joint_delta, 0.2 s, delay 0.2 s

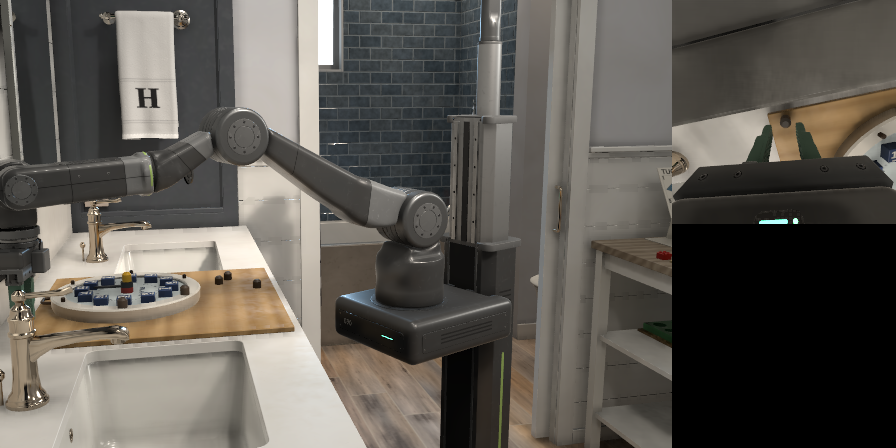R joints 6 72 21 0 87 26, 803 -140 957, 0 0 -100, -52 -85 0, 33. Torso joints 488. Base. Camera 1070 1091 1315, -59 -79 -17, -80 60 0

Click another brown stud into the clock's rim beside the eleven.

R501507495500500499500 B500500500
